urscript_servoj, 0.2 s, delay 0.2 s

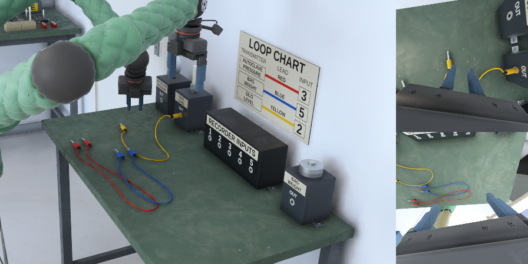R joints 10 117 9 117 122 -93 28, 527 -521 1166, 0 0 -100, 0 -100 0, 110. L joints 118 10 -114 110 -80 82 -31, 647 -97 914, 19 29 -94, 84 -55 0, 28. Torso joints 526. Camera -408 -1695 1704, 59 70 -42, 78 -62 6
servoj([0.1704, 2.0482, 0.1501, 2.0461, 2.1365, -1.6257, 0.4870]) # right
rq_move(0) # right
servoj([2.0576, 0.1768, -1.9924, 1.9117, -1.3968, 1.4276, -0.5399]) # left
rq_move(191) # left
set_torso([0.526])

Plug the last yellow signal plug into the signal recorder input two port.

servoj([2.0458, 0.1735, -2.0092, 1.9290, -1.3189, 1.4443, -0.2625]) # left
